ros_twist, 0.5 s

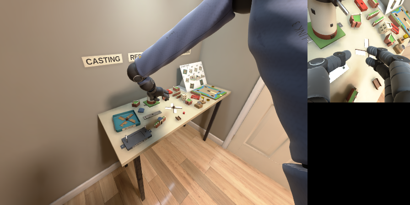R 826 -71 124, 61 -38 -70, -17 -92 35, 36, tips 0 -30 177, 15 28 178, -15 29 178. Base. Head -1 31. Camera 146 -3 510, 85 -1 -53, -1 -100 0

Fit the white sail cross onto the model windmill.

twist: {linear: {x: 0.066, y: -0.157, z: -0.061}, angular: {x: 0.02, y: 0.00, z: -0.51}}
gripper: {position: 0.036}
thumb: {thumb_x: 0.000, thumb_y: 0.000, thumb_z: 0.000}
index: {index_x: 0.000, index_y: 0.000, index_z: 0.000}
middle: {middle_x: 0.000, middle_y: 0.000, middle_z: 0.000}
cmd_vel: {linear: {x: 0.000, y: 0.000}, angular: {z: 0.000}}
head: {pan: 0.00, tilt: 0.00}
